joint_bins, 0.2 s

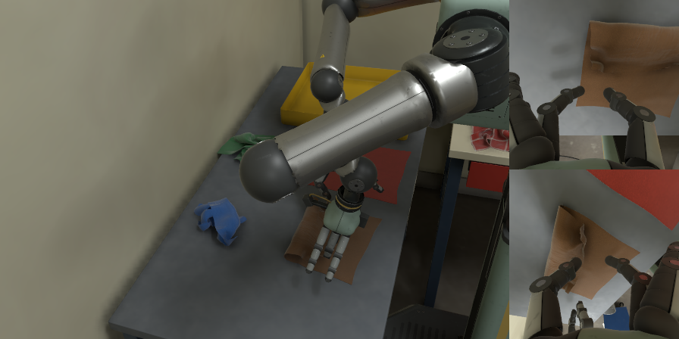R joints 73 13 -109 109 -70 -23 -23, 330 1 83, -3 6 -100, -88 -47 0, 35, tips 0 -29 145, 23 102 129, 0 24 146, -23 104 128. L joints 73 39 -124 131 -59 -52 -99, 303 178 73, 23 -1 -97, -6 -100 -1, 28, tips 0 24 145, 23 -102 129, 0 -22 147, -23 -102 129. Torso joints 872. Base. Camera 96 1051 998, 32 -72 -61, -93 -35 -7

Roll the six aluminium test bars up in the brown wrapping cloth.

130 128 124 135 129 127 107 61 128 128 129 128 129 126 128 130 130 128 129 127 130 131 130 129 126 141 127 57 128 128 128 128 128 128 128 128 128 128 128 128 128 128 128 128
